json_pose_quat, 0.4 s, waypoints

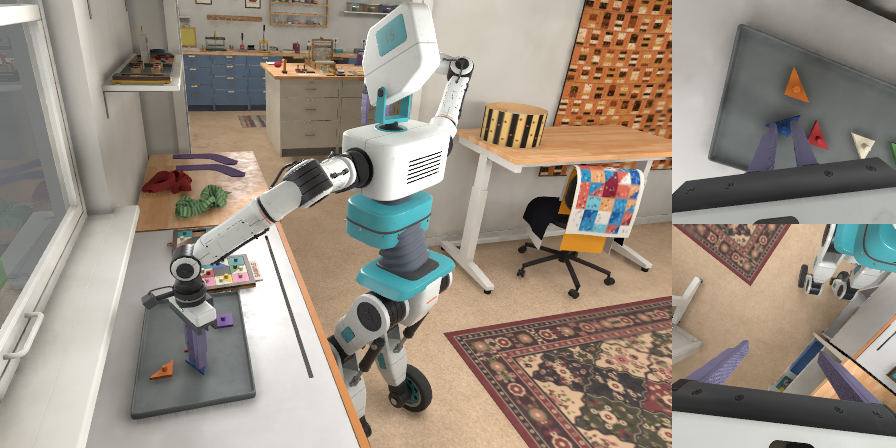R 390 -326 381, 0 0 -100, 0 100 0, 128. L 23 718 31, -1 0 -100, 100 -2 -1, 25. Base. Camera -742 1094 786, 61 -66 -44, -71 -70 5
{"right": {"position": [0.390, -0.326, 0.381], "rotation": [0.000, 0.000, 1.000, 0.000], "gripper": 0.128}, "left": {"position": [0.023, 0.718, 0.031], "rotation": [0.002, -0.714, -0.700, 0.002], "gripper": 0.025}, "base": [0.000, 0.000, 0.000]}

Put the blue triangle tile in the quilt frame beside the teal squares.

{"right": {"position": [0.390, -0.325, 0.380]}, "left": {"position": [0.023, 0.719, 0.029], "rotation": [0.001, -0.711, -0.703, 0.000], "gripper": 0.000}, "base": [0.001, 0.000, -0.001]}
